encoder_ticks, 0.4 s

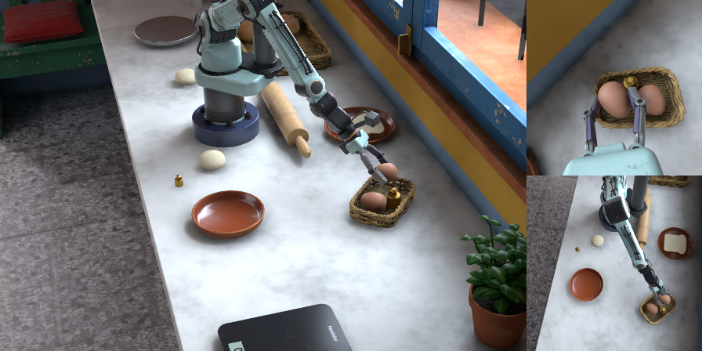R joints -51 52 24 112 -8 -17 141, 95 476 71, -10 69 -72, 99 15 0, 45. Camera 1598 1101 1137, -71 -44 -55, -51 86 -4
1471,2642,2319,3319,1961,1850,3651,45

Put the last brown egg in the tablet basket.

1466,2721,2307,3290,1949,1809,3614,40
